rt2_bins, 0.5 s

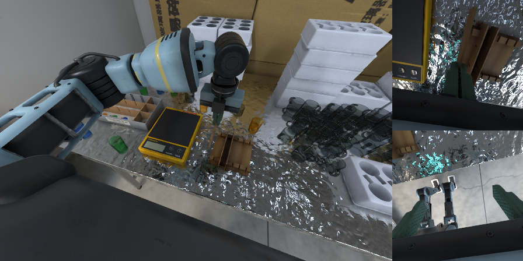R 327 -257 324, 0 0 -100, 0 -100 0, 110. L 515 47 147, 1 1 -100, -2 -100 -1, 2. Base. Head 18 52. Camera 207 23 475, 59 19 -79, 30 -95 0

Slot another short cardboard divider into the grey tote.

0 128 128 128 128 128 128 0 142 221 128 128 129 133 255 128 128 128 128 128
